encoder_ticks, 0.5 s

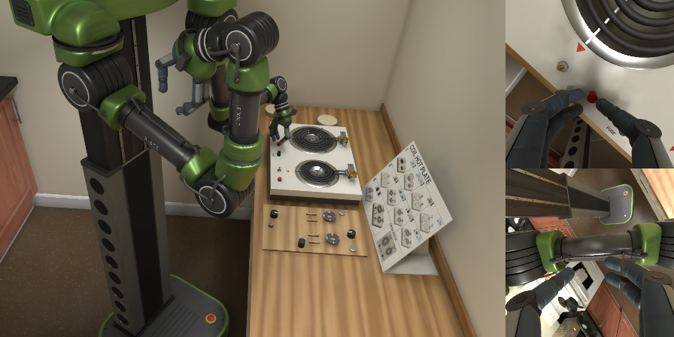R joints -1 61 118 -1 112 1, 303 -214 1597, -47 -1 -88, 88 0 -47, 40, tips 0 -29 145, 12 28 146, -12 28 146. L joints 89 7 87 36 -104 78, 146 633 962, -6 2 -100, 94 -33 -6, 15, tips 0 17 145, 12 -16 147, -12 -16 147. Torso joints 825. Base. Camera 830 -824 2049, -38 69 -62, 85 52 6
2034,2746,3396,2039,3327,2055,40,0,-29,145,12,28,146,-12,28,146,3057,2132,3041,2456,863,2938,15,0,17,145,12,-16,147,-12,-16,147,825,0,0,2048

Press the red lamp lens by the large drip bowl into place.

2031,2746,3395,2036,3327,2056,40,0,-29,145,12,28,146,-12,28,146,3077,2141,2991,2451,883,2897,15,0,17,145,12,-15,147,-12,-16,147,825,0,0,2048
